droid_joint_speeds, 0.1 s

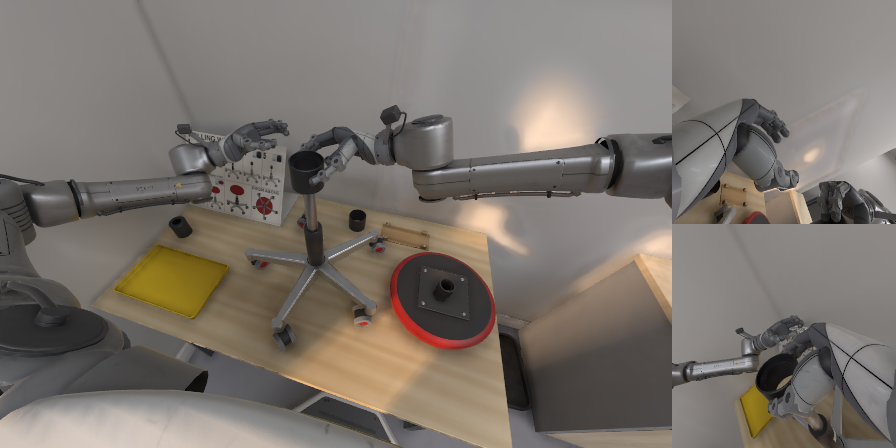R joints 89 39 -95 107 14 -1 148, 525 197 1116, -50 73 -47, 83 56 0, 66, tips 12 9 134, 26 91 135, 7 92 135, -11 46 60. L joints 35 78 -59 96 35 43 136, 639 327 1101, -3 -99 16, -100 3 1, 54, tips 13 -15 134, 26 -86 135, 6 -86 135, -11 -44 72. Torso joints 728. Base. Head 16 49. Camera 131 25 1424, 63 18 -75, 28 -96 0

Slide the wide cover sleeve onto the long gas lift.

[0.02, -0.03, -0.08, -0.01, 0.00, -0.03, -0.03, 0.50, 0.000, 0.000, 0.000, 0.000, 0.000, 0.000, 0.000, 0.000, 0.000, 0.000, 0.000, 0.000, 0.00, 0.00, 0.00, 0.00, 0.00, 0.00, 0.00, 0.48, 0.000, 0.000, 0.000, 0.000, 0.000, 0.000, 0.000, 0.000, 0.000, 0.000, 0.000, 0.000, 0.000, 0.000, 0.000, 0.00, 0.00, 0.00]
